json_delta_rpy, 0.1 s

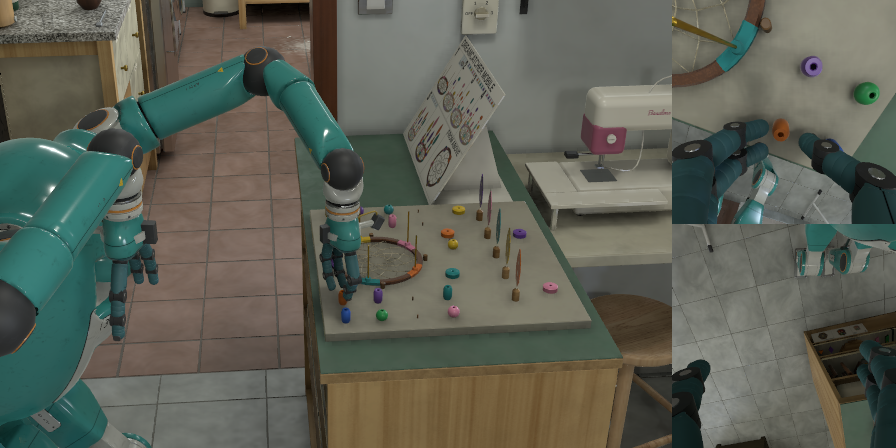R 262 -238 1055, 0 0 -100, 0 100 0, 126, tips 0 -75 146, 12 74 147, -12 74 147. L 541 98 887, 0 -1 -100, 51 -86 1, 26, tips 0 22 146, 12 -21 147, -12 -21 147. Base. Camera 674 -1415 1826, -8 88 -47, 100 9 -1

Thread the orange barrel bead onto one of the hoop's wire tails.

{"left": {"position": {"x": -0.8, "y": 0.0, "z": -4.9}, "grip": 0.13, "thumb": {"thumb_x": 0.0, "thumb_y": -2.7, "thumb_z": 0.0}, "index": {"index_x": 0.0, "index_y": 2.1, "index_z": 0.0}, "middle": {"middle_x": 0.0, "middle_y": 2.1, "middle_z": 0.0}}}
